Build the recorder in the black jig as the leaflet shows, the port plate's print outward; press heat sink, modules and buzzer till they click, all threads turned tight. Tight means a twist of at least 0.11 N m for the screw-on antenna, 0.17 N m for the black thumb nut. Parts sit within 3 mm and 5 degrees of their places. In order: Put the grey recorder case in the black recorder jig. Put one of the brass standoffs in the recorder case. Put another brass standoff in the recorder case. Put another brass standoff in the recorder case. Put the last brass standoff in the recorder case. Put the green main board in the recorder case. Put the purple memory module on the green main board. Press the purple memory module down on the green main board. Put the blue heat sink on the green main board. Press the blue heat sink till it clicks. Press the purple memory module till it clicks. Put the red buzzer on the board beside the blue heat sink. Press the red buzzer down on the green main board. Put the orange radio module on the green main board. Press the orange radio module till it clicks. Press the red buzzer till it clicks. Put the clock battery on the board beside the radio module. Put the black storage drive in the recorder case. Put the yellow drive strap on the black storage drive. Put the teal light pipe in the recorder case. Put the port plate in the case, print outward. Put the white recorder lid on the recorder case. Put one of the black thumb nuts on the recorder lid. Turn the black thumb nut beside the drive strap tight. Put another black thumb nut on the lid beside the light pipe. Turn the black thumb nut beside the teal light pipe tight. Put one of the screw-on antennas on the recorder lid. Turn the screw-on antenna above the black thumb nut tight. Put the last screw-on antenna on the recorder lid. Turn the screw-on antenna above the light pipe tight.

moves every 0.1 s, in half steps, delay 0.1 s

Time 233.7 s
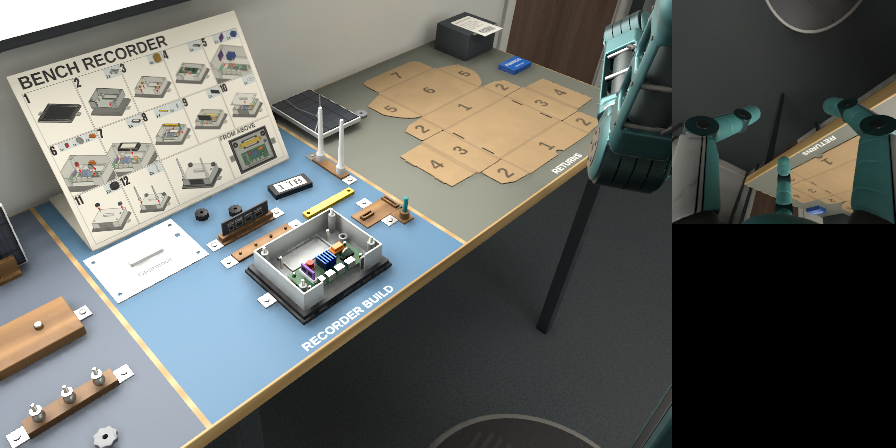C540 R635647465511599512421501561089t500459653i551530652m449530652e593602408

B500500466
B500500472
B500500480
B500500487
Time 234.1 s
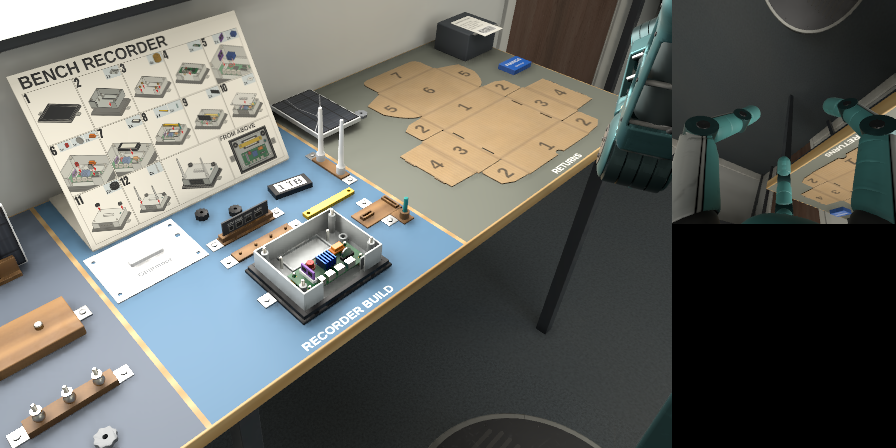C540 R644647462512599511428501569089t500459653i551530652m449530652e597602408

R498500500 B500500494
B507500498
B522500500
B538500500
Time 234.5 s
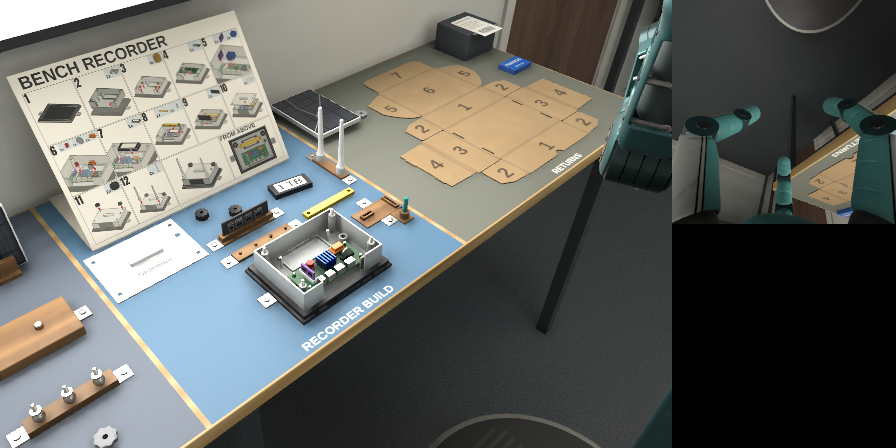C540 R645647461512599511429501571089t500459653i551530652m449530652e597602409

B546500501
B544500501
B534500500
hold
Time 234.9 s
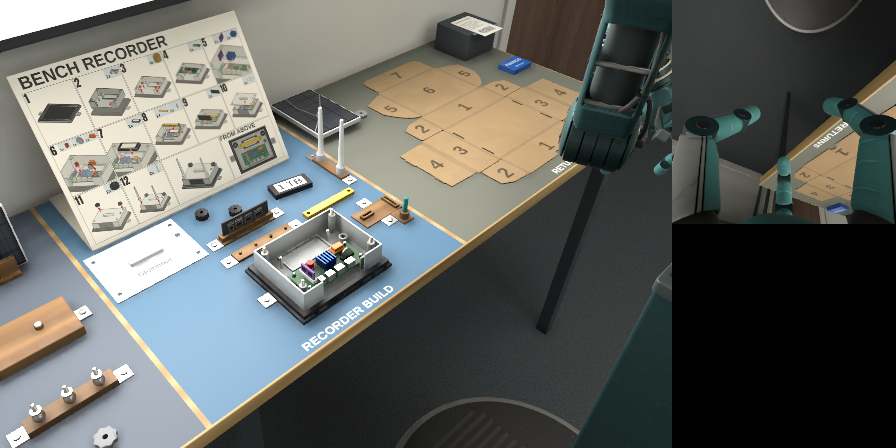C540 R633647474512599511429501571089t500459653i551530652m449530652e586602421

R509498491
hold
hold
hold
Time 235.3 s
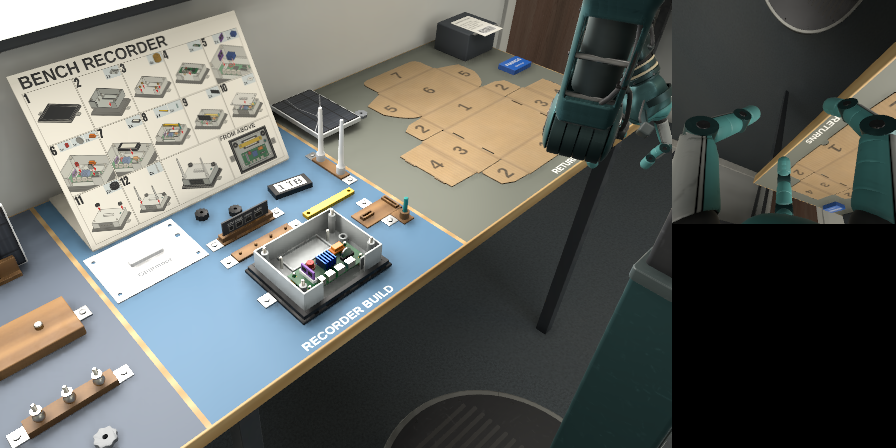C540 R632647476512599511430501571089t500459653i551530652m449530652e583602425

hold
hold
hold
hold
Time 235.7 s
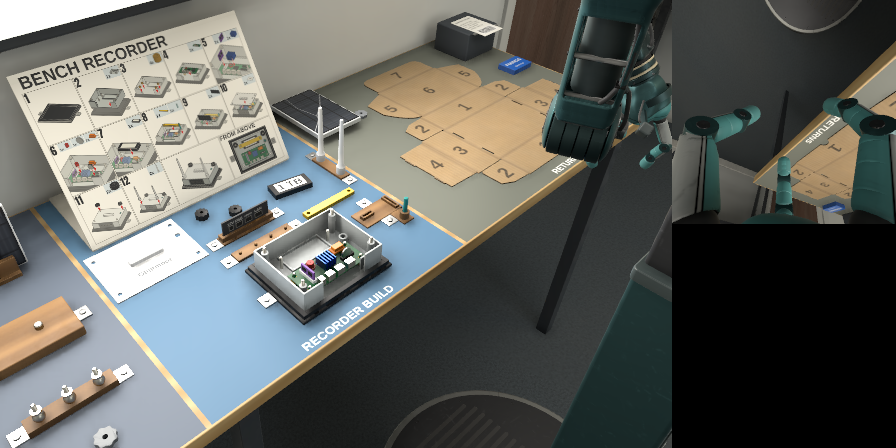C540 R631647477512599510429501571089t500459653i551530652m449530652e583602424

hold
hold
R484496503498494500500
R470490503498484498500
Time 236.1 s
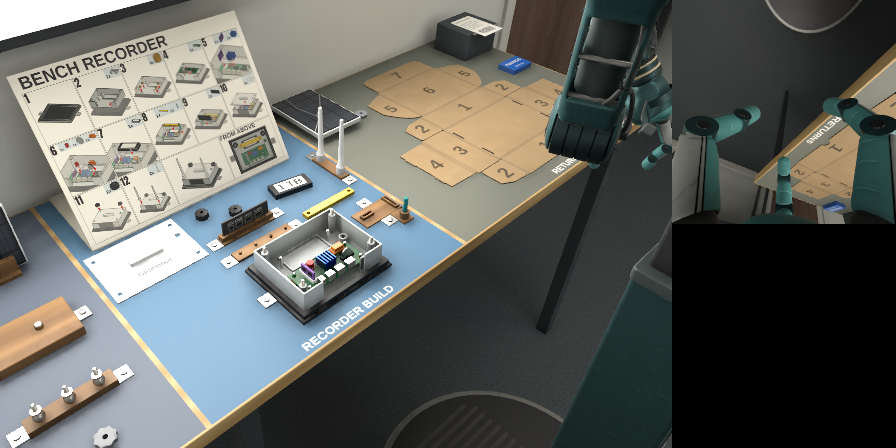C540 R632647476512599511430501571089t500459653i551530652m449530652e583602424

R446480501496470498500
R424472500494458499500
R400466500492448497500
R384462504492440497500
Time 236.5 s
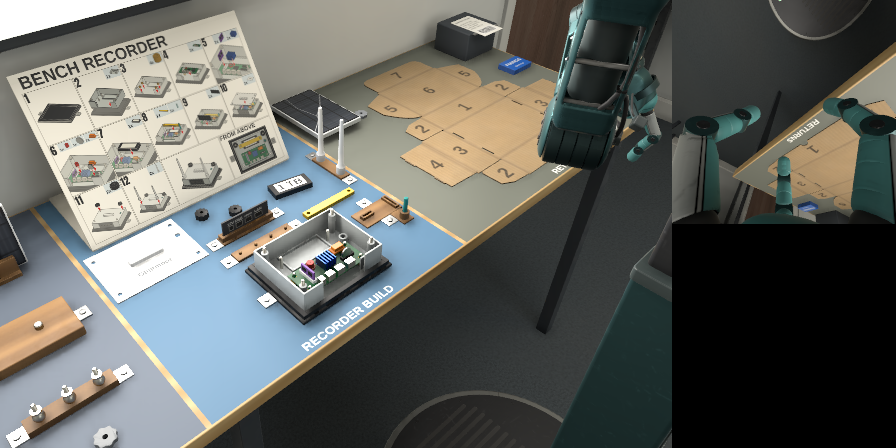C540 R621643477511599510417504556089t500459653i551530652m449530652e579603420

R378460504492436497500
R378460504490434499500
R380464504490434499500
R378472504490434501500
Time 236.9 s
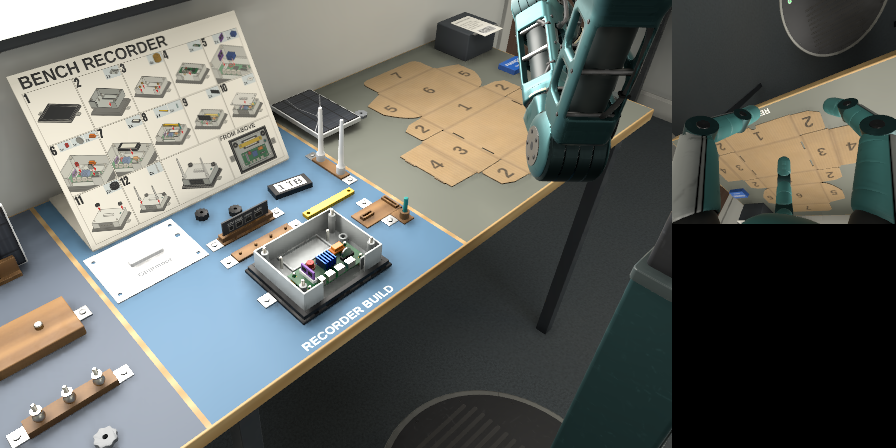C540 R597635477511599509402509515089t500459653i551530652m449530652e575604414

R376482504492432501500
R372490505492430501500
R370496505492430501500
R370500505492430501500
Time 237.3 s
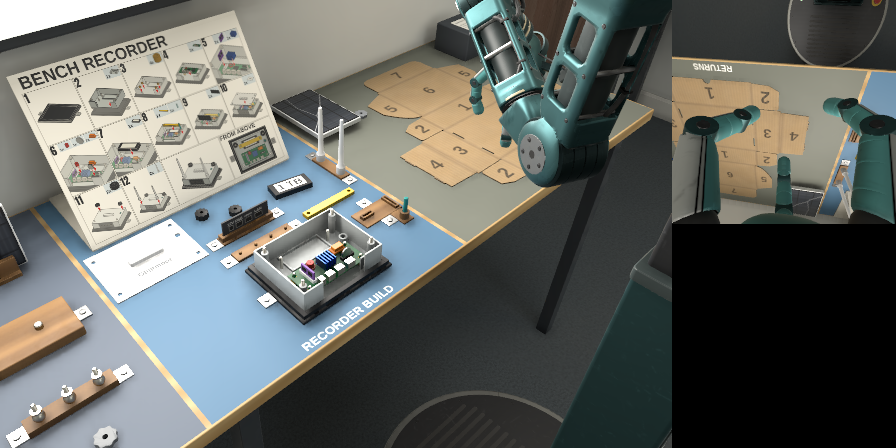C540 R572631478508599507406510468089t500459653i551530652m449530652e573604413

R372502505492430501500
R370502505492430501500
R370500505494430502500
R370500505494430502500
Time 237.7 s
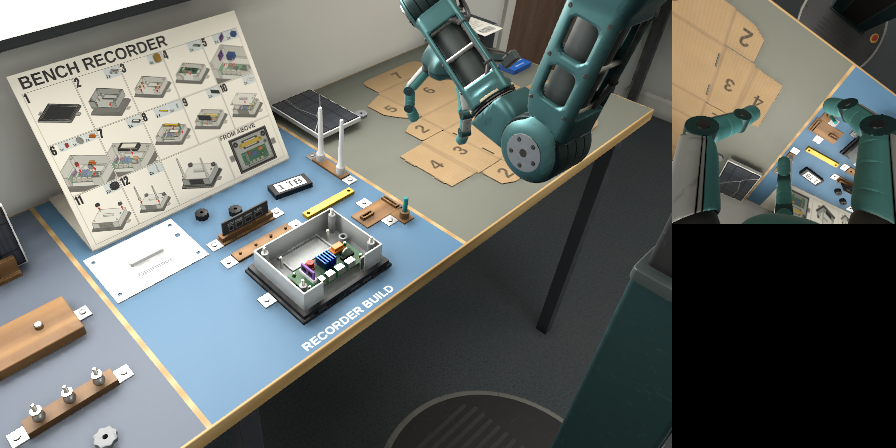C540 R546631479507600505432508427089t500459653i551530652m449530652e568603417

R370500505494430502500
R368502507494430502500
R368502507494430504500
R370500507494432504500
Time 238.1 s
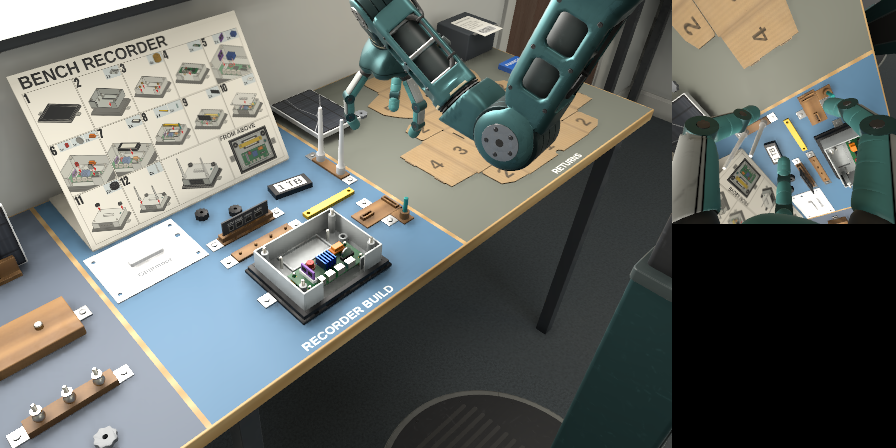C540 R520631479505600503475504403089t500459653i551530652m449530652e559601422

R368500505494430504500
R370502505494432504500
R382510506496436504500
R398520507498446504500
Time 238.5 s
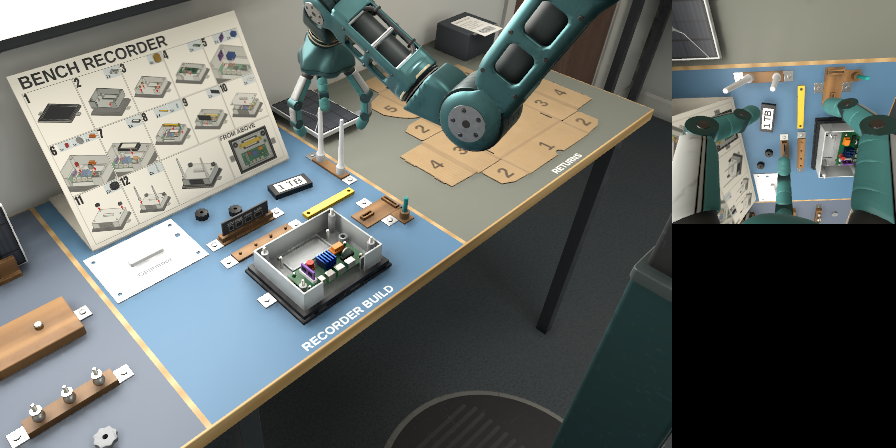C540 R493631480503600501524500403089t500459653i551530652m449530652e547597427

R426542504498460504500
R450562502498474504500
R476582502498486504500
R492592503
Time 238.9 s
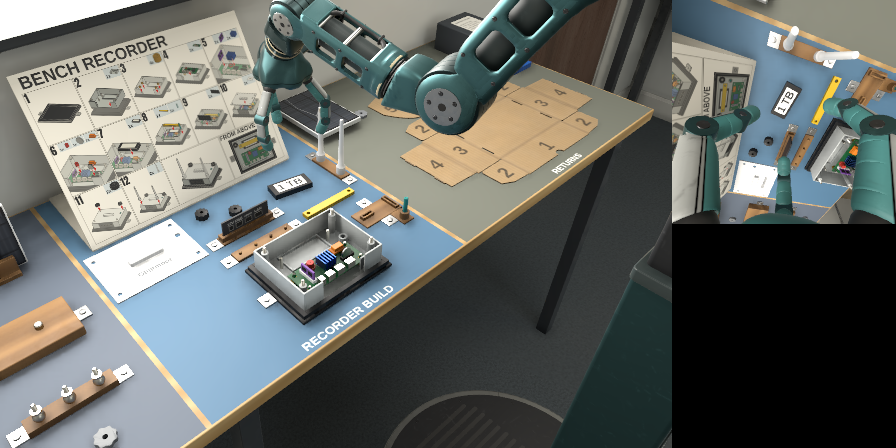C540 R477639480502600500552499414089t500459653i551530652m449530652e540593430

R500590502
R502576502
R500554502
R502536500
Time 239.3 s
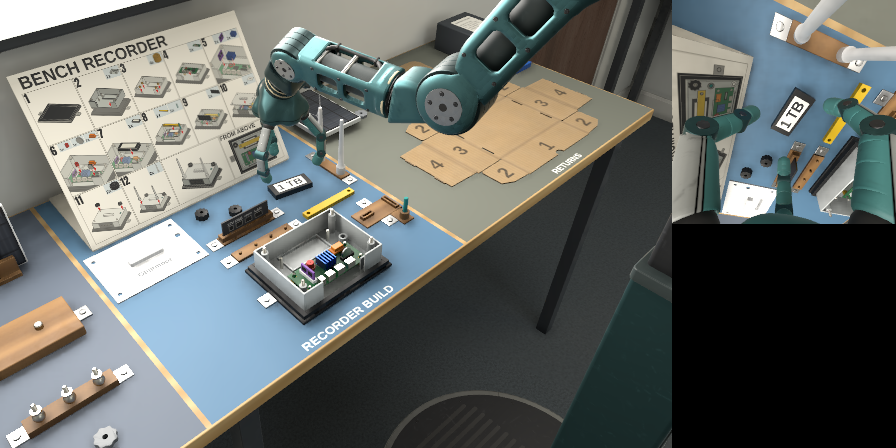C540 R476656480501600500554499416089t500459653i551530652m449530652e541594430

R500516500
hold
hold
R500502500
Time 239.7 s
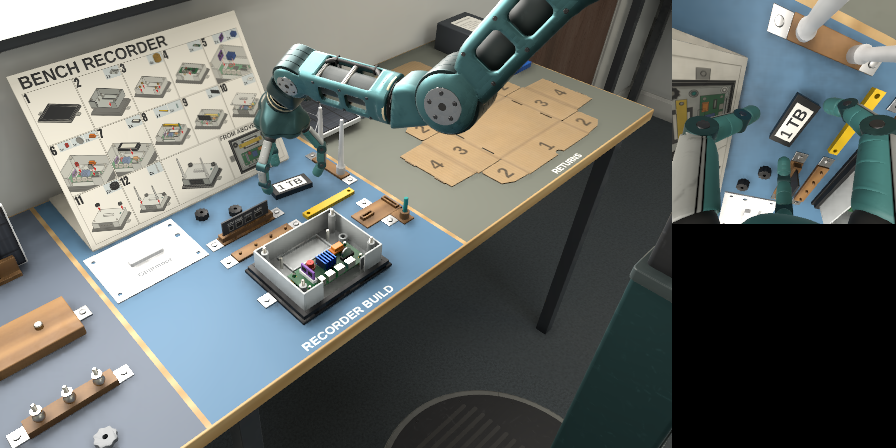C540 R476661480500600500553500415089t500459653i551530652m449530652e540593430

R500506500
R502512500
R502516500
R502518500
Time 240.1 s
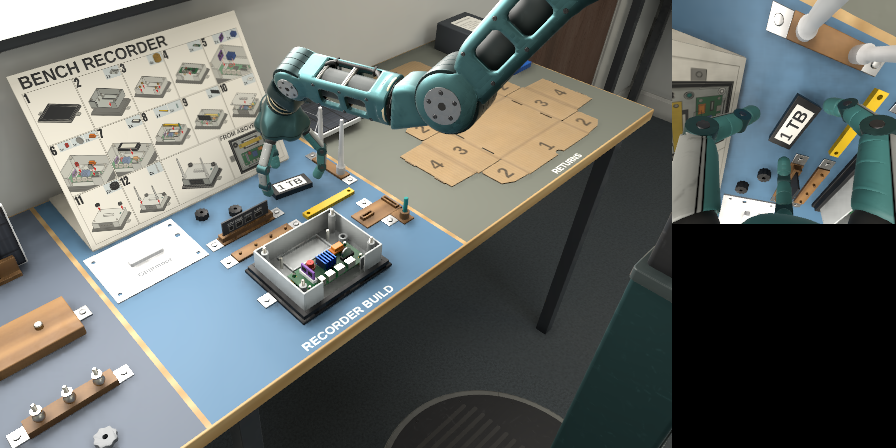C540 R476663480500600500553500415089t500459653i551530652m449530652e540593430

R500518500
R500512502
R500508502
hold
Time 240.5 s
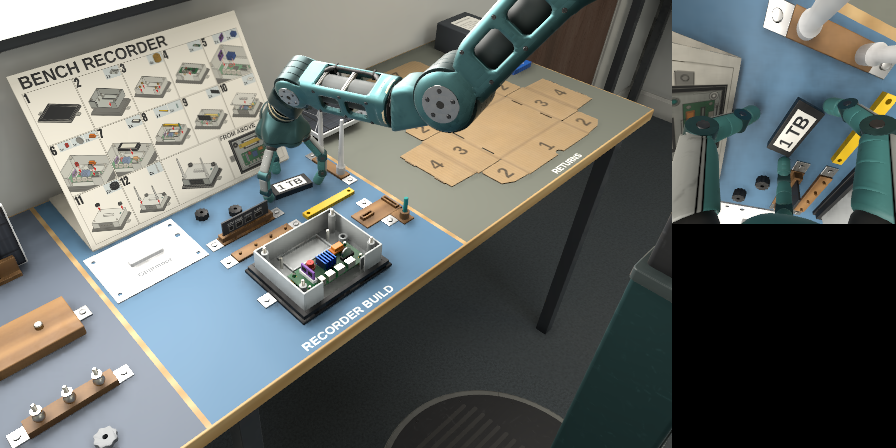C540 R476666481500600500553500415089t500459653i551530652m449530652e540593431

hold
hold
Ri495497500m505497500
hold
hold
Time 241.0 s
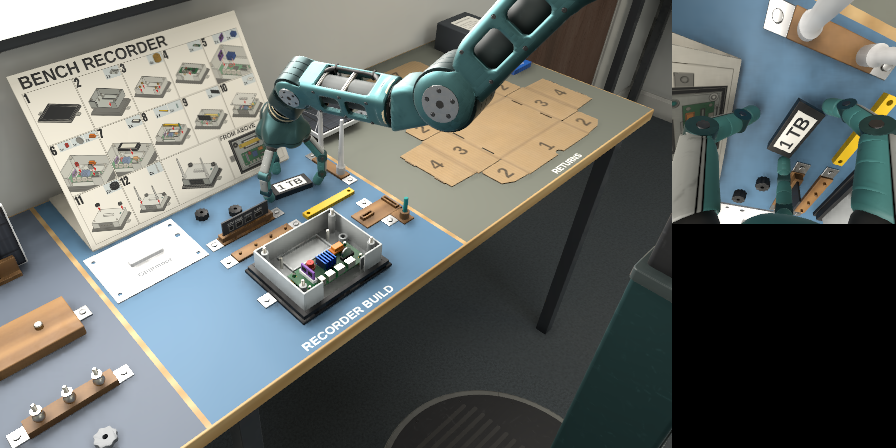C540 R476666481500600500553500415086t500459653i549528652m451528652e540593431

Rm501499500
Rm501499500
Ri497498501m502499500
Rm503498500
Ri496498501
Rm504498500
Ri496498500
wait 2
R500498500
R500496500
R500492500
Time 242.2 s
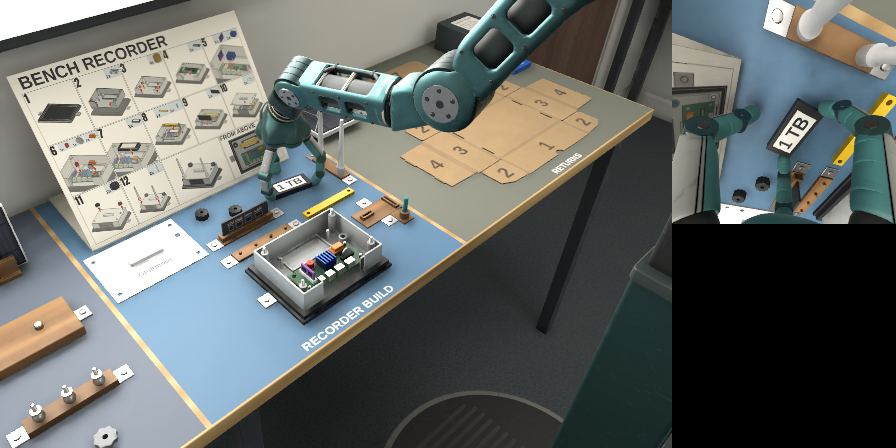C540 R476666481500600500553500415082t500459653i546527653m453527653e540593431

R500490500
R500490500
R502492500
hold
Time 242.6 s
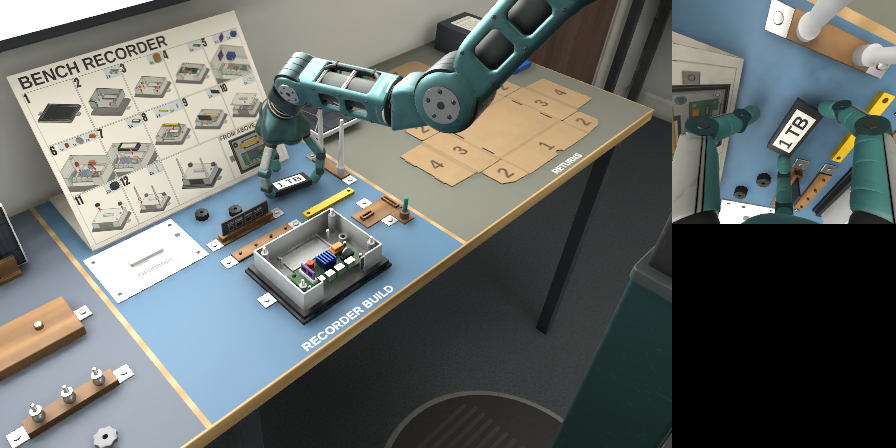C540 R476664481500600500553500415082t500459653i546527653m453527653e540593430

R500498500
hold
hold
R501490492
R502478482
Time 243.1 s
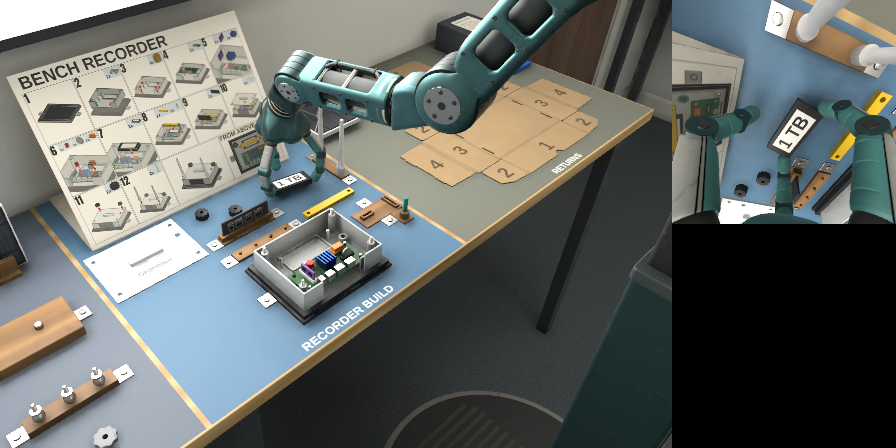C540 R477664481500600500553500415082t500459653i546527653m453527653e540593430

R505460467502498502500
R508444453502494502500
R513436435502492502500
R514438423502492502500
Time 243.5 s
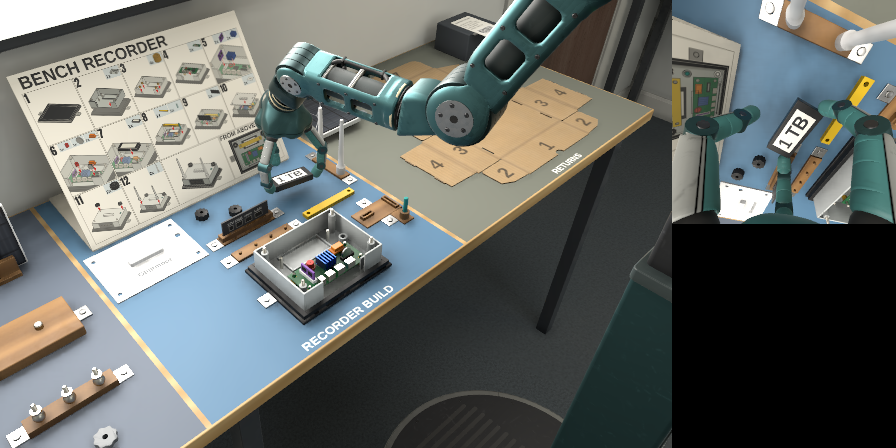C540 R477656475499600501555501416082t500459653i546527653m453527653e545596426

R517452410502492502500
R518470402502490500500
R519486394502488500500
R519498392502488502500
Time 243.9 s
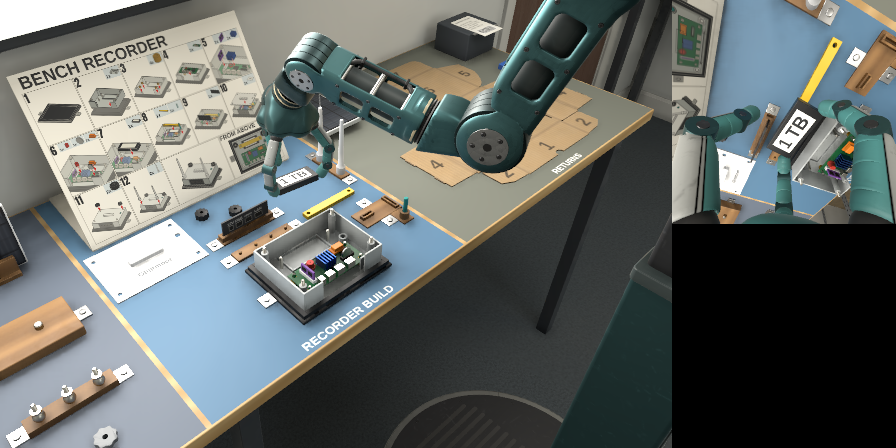C540 R481646457498600503560504420082t500459653i546527653m453527653e553601417

R518512402502490502500
R515524418502492500500
R509536443502494500500
R505542465
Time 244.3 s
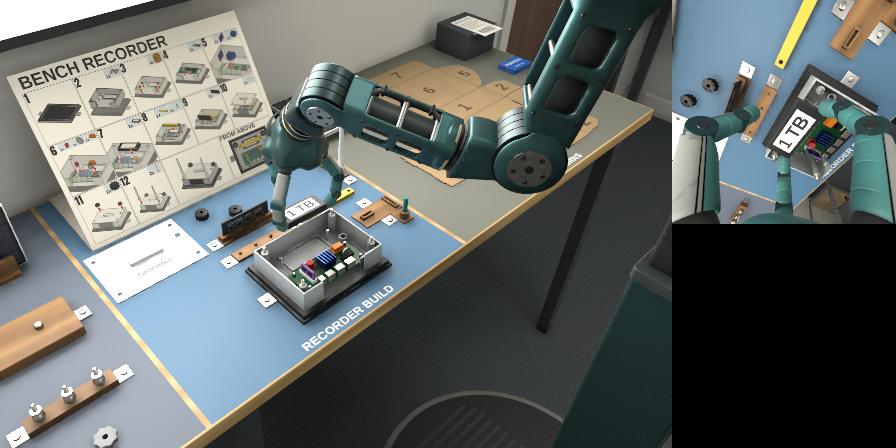C540 R484648437496600506566507425082t500459653i546527653m453527653e562603410

R503538486
R502528496
R500514500
hold
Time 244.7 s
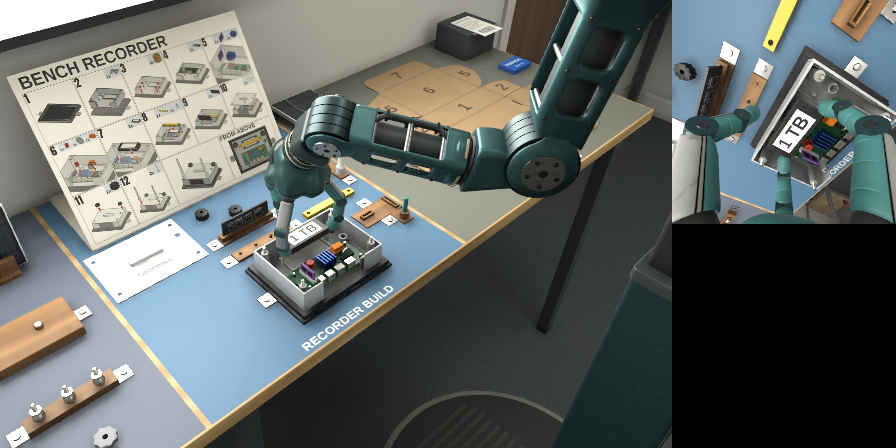C540 R485655433496600506567507426082t500459653i546527653m453527653e564603409

hold
hold
hold
R502506500500498498500
R504514498500498496500
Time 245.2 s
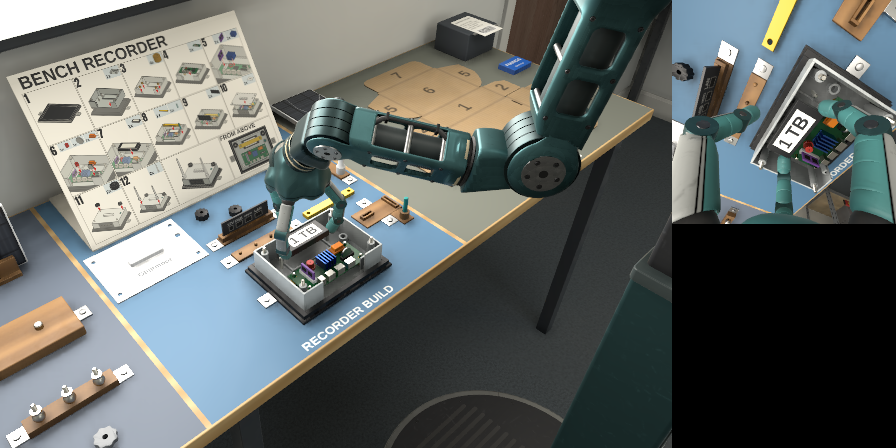C540 R485656433496600506566507426082t500459653i546527653m453527653e564603409

R504518498499498492500
R502518500499500490500
R502518502497500492500
R500516502
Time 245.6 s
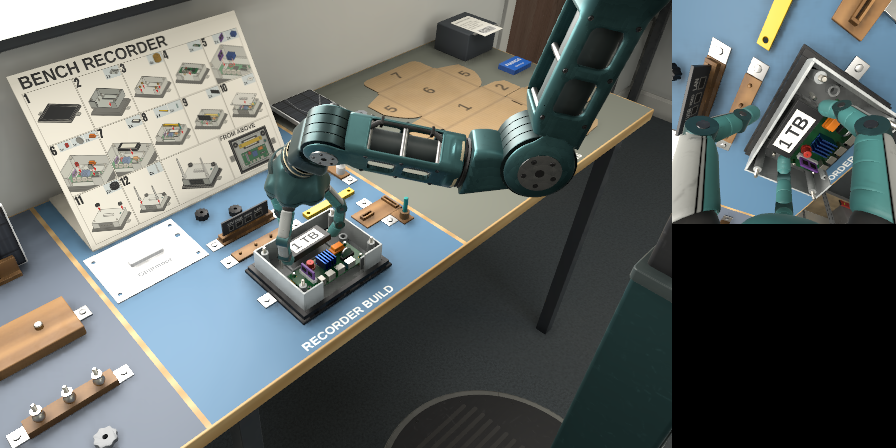C540 R486659432501600505568503426082t500459653i546527653m453527653e563603409

R500512500
R500508500
R498504500
R496500500
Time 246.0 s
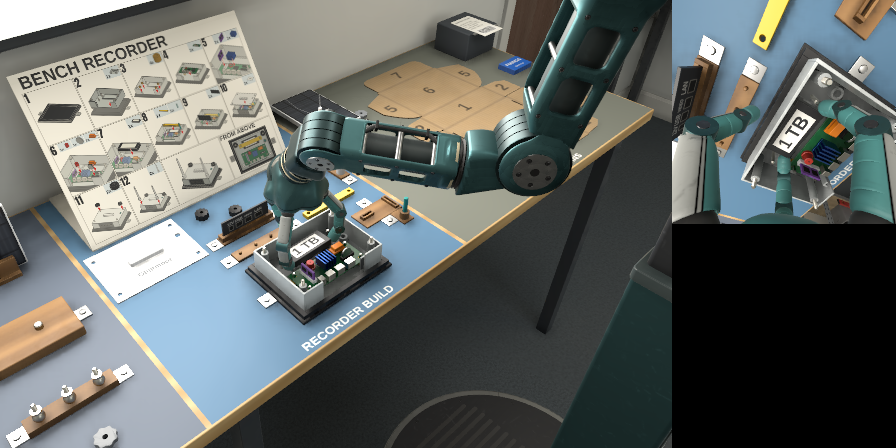C540 R486662432503600504568501426082t500459653i546527653m453527653e562603409

R494500501
R494500501
R496500500498500502500
R498500500496500504500
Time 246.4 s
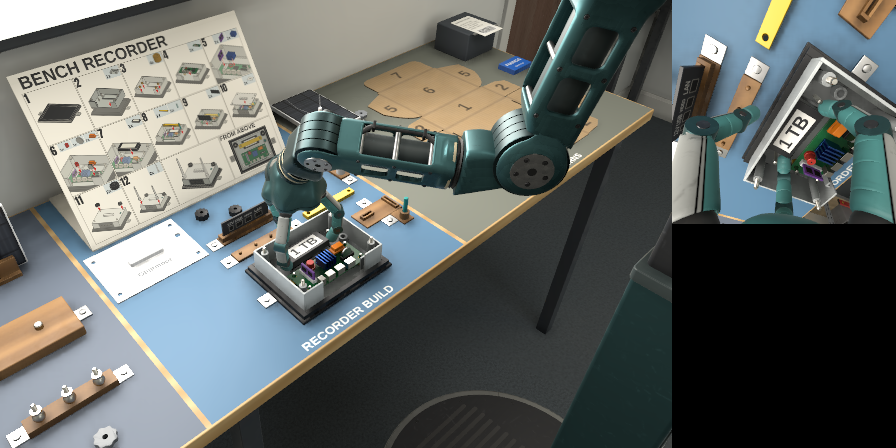C540 R485662432503600504568501426082t500459653i547527653m453527652e561603409

R502502502496500504500
R502504502496500504500
hold
R500500500
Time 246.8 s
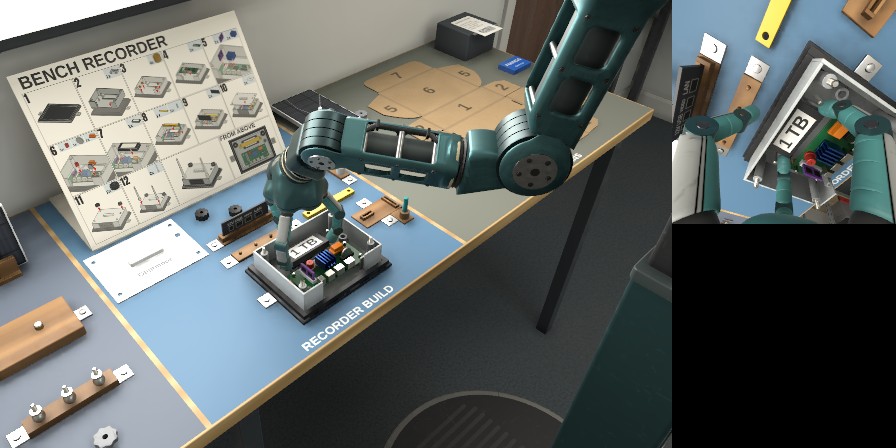C540 R485662432500600502568501426082t500459653i547527653m453527653e562603409

hold
hold
Ri502501500m498501500
Ri504502500m496502500
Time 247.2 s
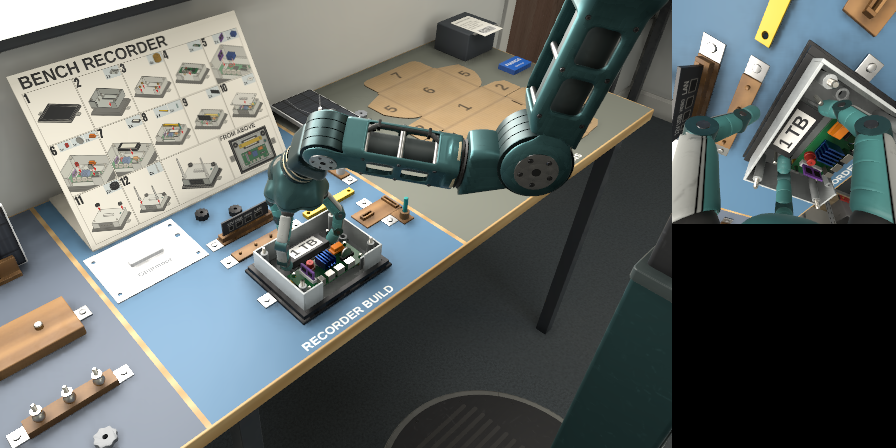C540 R485662432499600502567502426082t500459653i547527653m453527653e563603409

Ri505503500m495503500
Ri502501500m498501500
hold
Rm501499500
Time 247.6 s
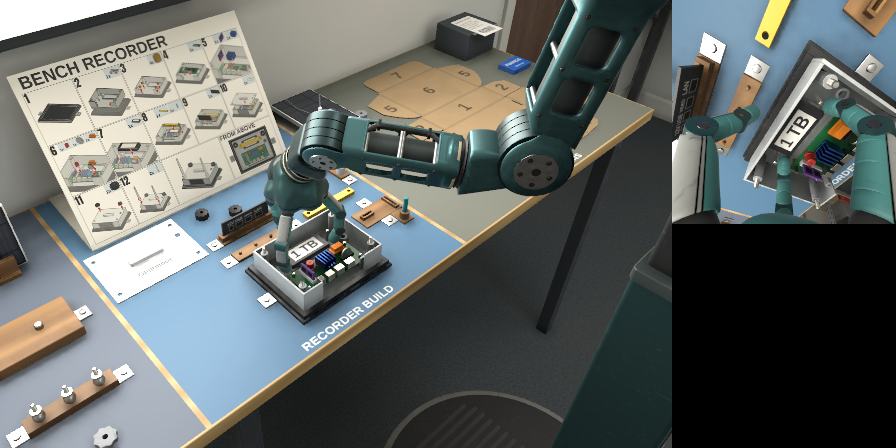C540 R485662432499600502568502426087t500459653i550529652m450529653e563603409

hold
Ri499500499
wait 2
R500496500
R500490500
R500480500
R502472500
R500468500
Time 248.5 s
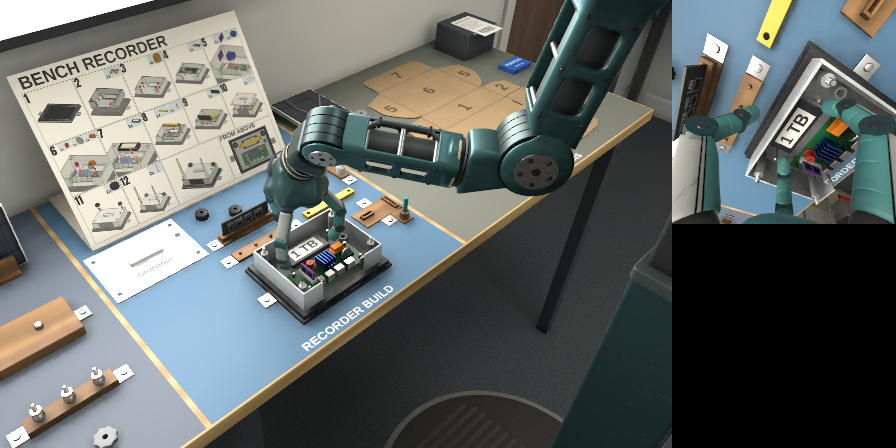C540 R485660432499600502567502426087t500459653i550529652m450529653e563603409

R500468500
R500474500
R500484500
R500492500
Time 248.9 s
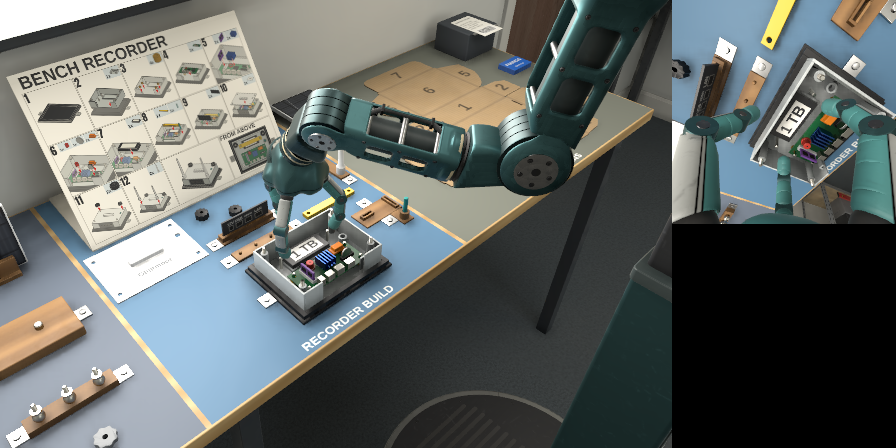C540 R485654432499600502568502426087t500459653i550529652m450529653e563603409

hold
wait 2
Rt500498500i501501500m499501500
Rt500487503i507504501m493504501
Rt500471503i511506501m486508501
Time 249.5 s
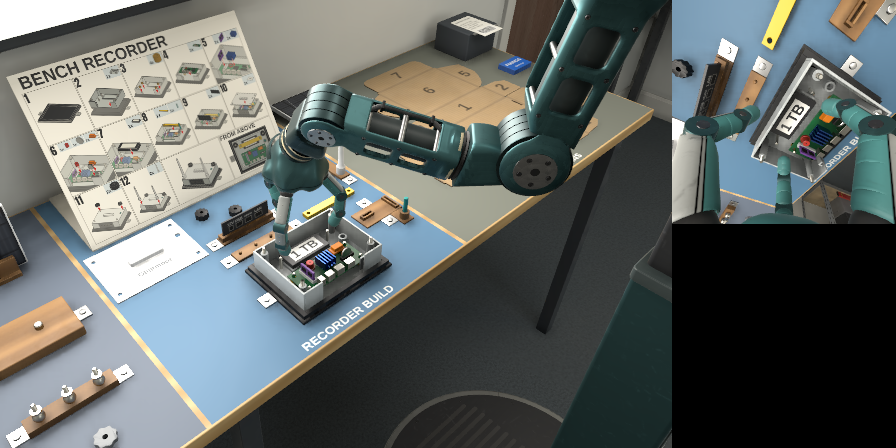C540 R485653432499600502568502426088t500459653i550529652m450529653e562603409

Rt500464500i519511500m484509500
Rt500474498i513508500m485509499
Rt500486497i510506499
Rt500494498i505503499m495503499
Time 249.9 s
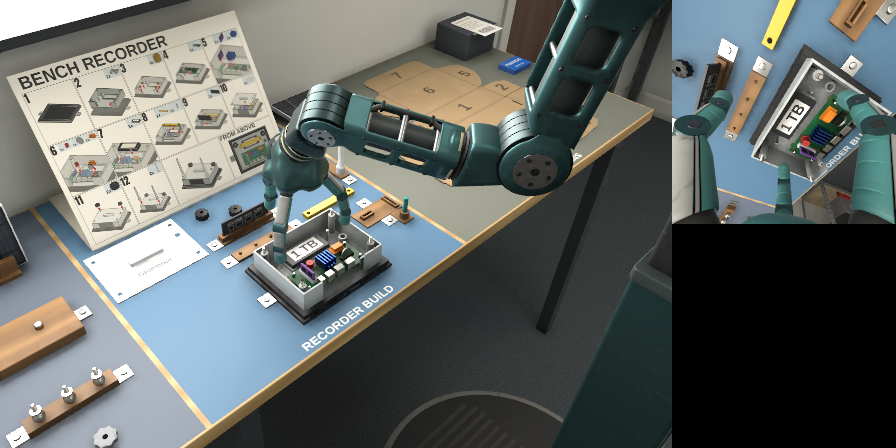C540 R485653432499600502568502426140t500422654i568539653m432539653e562603409

Rt500496499
Rt500497499
Rt500499500
Rt500504500i497498500m504498500
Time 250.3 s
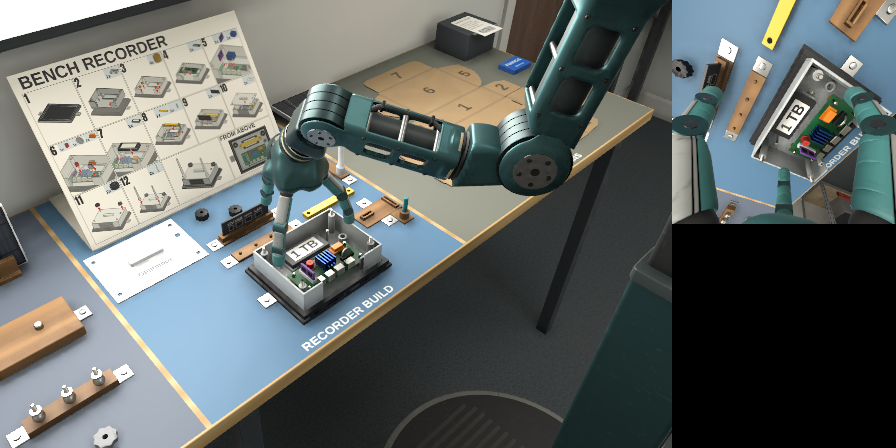C540 R485653432499600502568502426148t500415652i572542652m428542652e562603409

Rt500504500
Rt500504500i498499500m503498500
Rt500505501
Rt500506501
Rt500506501
Rt500506500
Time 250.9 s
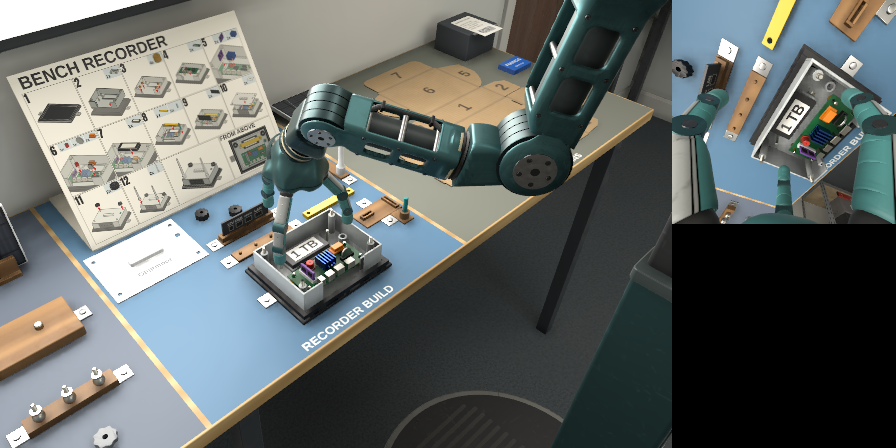C540 R485653432499600502568502426141t500423653i569540653m432539653e562603409

Rt500506500
Rt500506500
Rt500506500
Rt500506499
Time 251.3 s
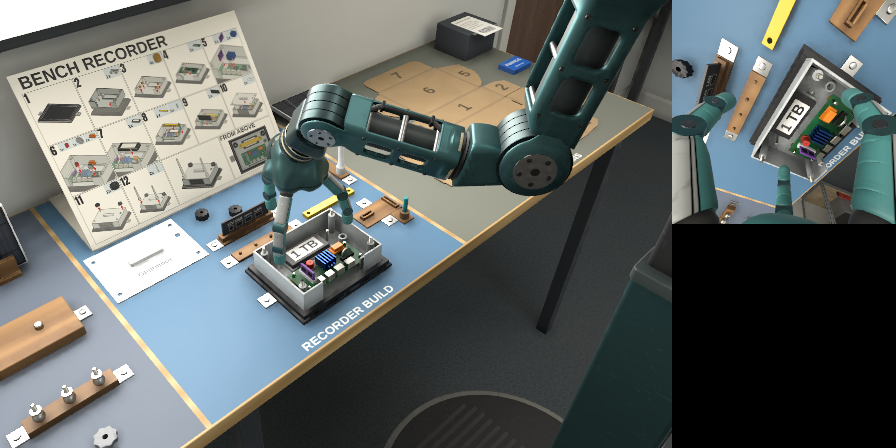C540 R485653432499600502568502426135t500431654i569540653m432539653e562603409

Rt500506499
Rt500506499
R501500508t500504499
R504498520
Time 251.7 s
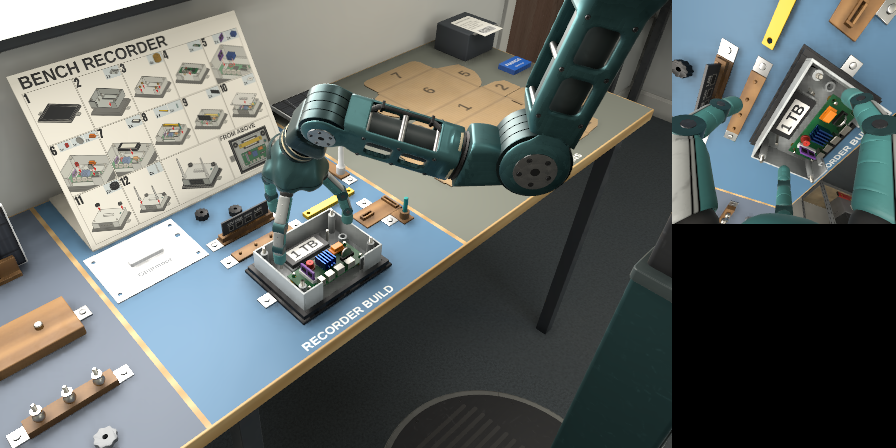C540 R485653432499600502568502426130t500439653i569540653m432539653e562603409

R508496544
R512494569
R516494595498500500500t500499500
R518496615
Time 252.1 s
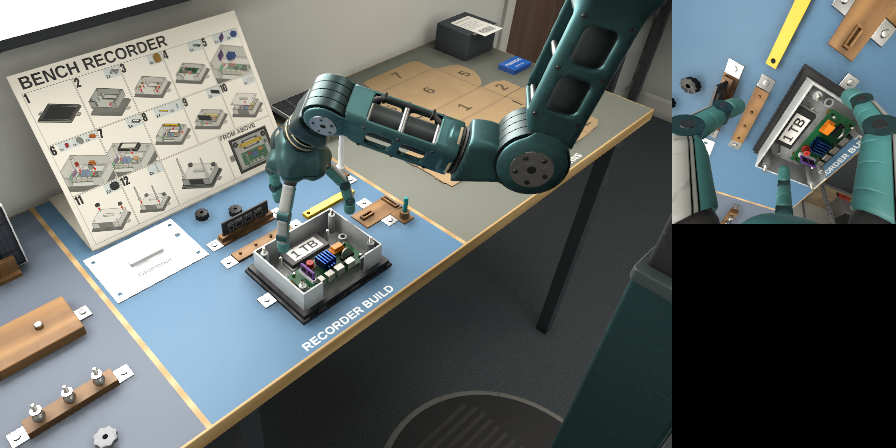C540 R486652441499600501568501426128t500441652i569540653m432539653e562603411

R520502621
R518510613500498500500
R516522591
R511532565
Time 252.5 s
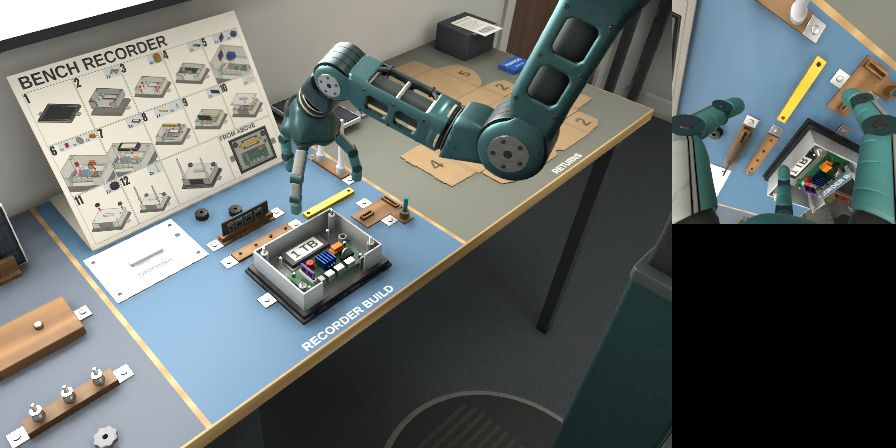C540 R490653464499600500568500427129t500440652i569540653m432539653e559602417

R507536538
R501532516
R500522504500500500500
R500510500
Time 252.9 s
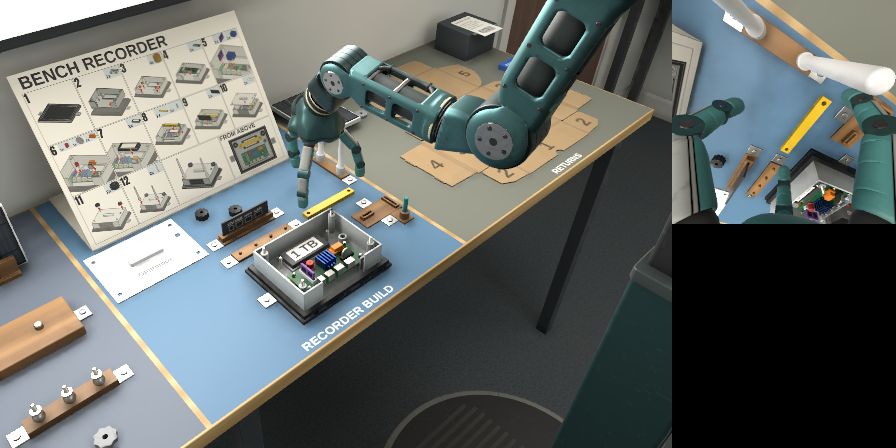C540 R492660473500600500568500427129t500440652i569540653m432539653e557601421

hold
hold
R498504494t500499501
R495508492
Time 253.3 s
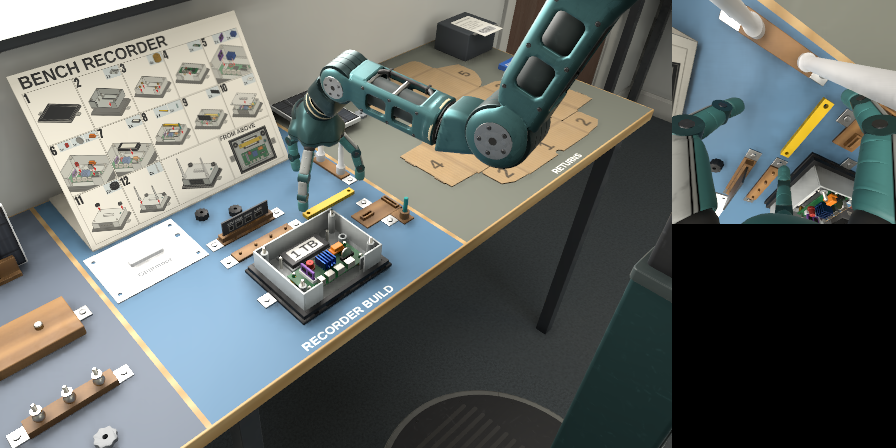C540 R491661473499600500568500427129t500440652i569540653m432539653e557601421

R498512494t500499500
R500512498
R500514500
R500514500
